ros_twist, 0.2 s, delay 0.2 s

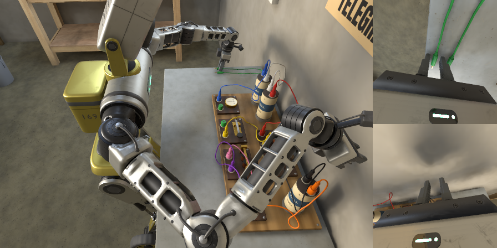R 614 -280 373, 82 0 -58, -1 -100 0, 24. L 439 575 14, -18 1 -98, -5 -100 0, 24. Base. Camera 209 -582 845, 1 66 -75, 100 -4 -2

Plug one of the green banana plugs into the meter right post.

right_twist: {linear: {x: 0.000, y: 0.000, z: 0.000}, angular: {x: 0.00, y: 0.00, z: 0.00}}
right_gripper: {position: 0.024}
left_twist: {linear: {x: 0.000, y: -0.002, z: 0.000}, angular: {x: 0.00, y: 0.00, z: 0.00}}
left_gripper: {position: 0.000}
cmd_vel: {linear: {x: 0.000, y: 0.000}, angular: {z: 0.00}}
